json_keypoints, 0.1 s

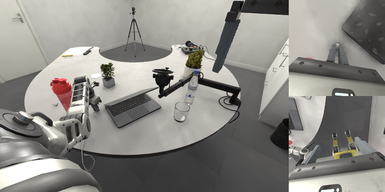R 340 28 483, 0 0 -100, 0 -100 0, 110. L 365 645 26, 15 2 -99, 15 -99 0, 11. Camera 107 55 571, 61 50 -61, 64 -77 0
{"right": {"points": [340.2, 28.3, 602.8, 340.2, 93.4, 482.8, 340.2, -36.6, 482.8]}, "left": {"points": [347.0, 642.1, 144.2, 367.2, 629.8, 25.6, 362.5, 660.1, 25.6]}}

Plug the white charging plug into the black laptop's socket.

{"right": {"points": [340.2, 28.3, 602.7, 340.2, 93.3, 482.8, 340.2, -36.7, 482.7]}, "left": {"points": [349.3, 642.1, 142.2, 367.3, 629.3, 23.6, 367.4, 655.0, 23.6]}}
